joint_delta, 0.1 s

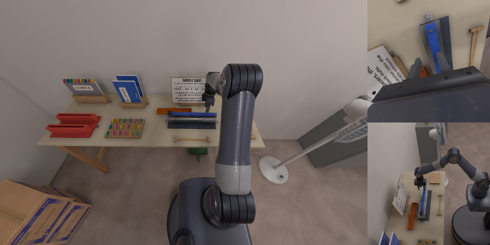R joints 1 49 66 1 65 -92, 608 -4 124, 0 1 -100, -100 -1 0, 41. Torso joints 505. Base. Head 0 52. Camera 17 154 723, 61 0 -79, 0 -100 0

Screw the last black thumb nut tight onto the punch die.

R554511484498503449500 B500500500 E499500
